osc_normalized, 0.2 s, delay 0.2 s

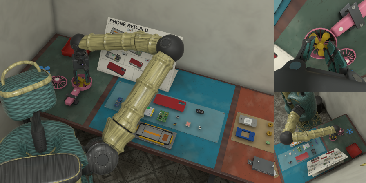R 631 -199 61, 0 -1 -100, 0 100 -1, 41. Base. Camera -806 -107 1388, 69 -19 -70, -21 -98 6

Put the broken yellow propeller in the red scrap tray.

[0.000, -0.003, -0.001, 0.002, 0.003, -0.001, 0.98, 0.000, 0.000, 0.000]
